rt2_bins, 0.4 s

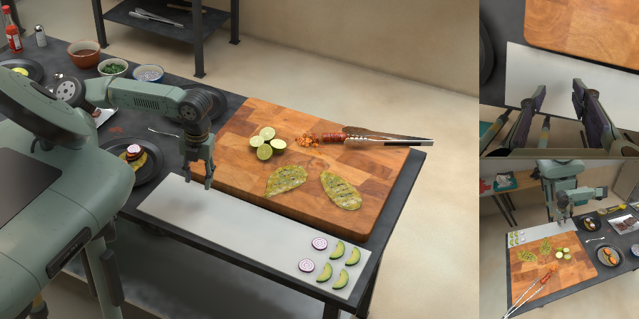R 517 -134 92, 0 0 -100, 23 -97 -1, 47. Base. Camera -512 -810 1228, 67 36 -66, 48 -88 1

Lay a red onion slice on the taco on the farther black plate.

0 111 55 127 128 128 144 154 128 128 128
